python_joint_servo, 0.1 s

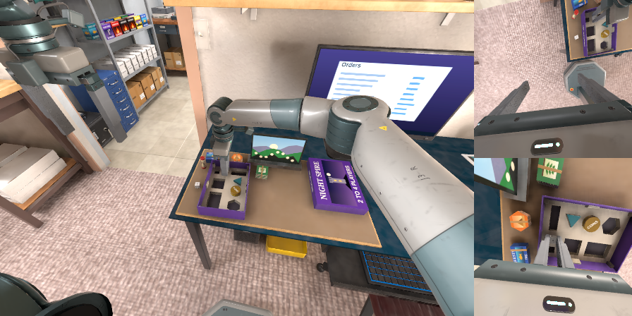R joints 90 -6 -103 71 -85 78 -16, 601 157 43, 0 1 -100, -100 -6 0, 17. L joints 153 70 -125 123 120 -101 50, 403 402 338, 0 0 -100, 0 -100 0, 128. Torso joints 609. Base. Camera 135 19 587, 70 14 -70, 19 -98 0
right.servo_j([1.578, -0.110, -1.789, 1.242, -1.489, 1.358, -0.288])
right.gripper.move(0.017)
left.servo_j([2.666, 1.218, -2.176, 2.150, 2.093, -1.760, 0.871])
left.gripper.move(0.128)
torso.move(0.609)
base.move(0.000, 0.000, 0.000)

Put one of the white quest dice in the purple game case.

right.servo_j([1.574, -0.111, -1.792, 1.239, -1.492, 1.355, -0.288])
right.gripper.move(0.013)
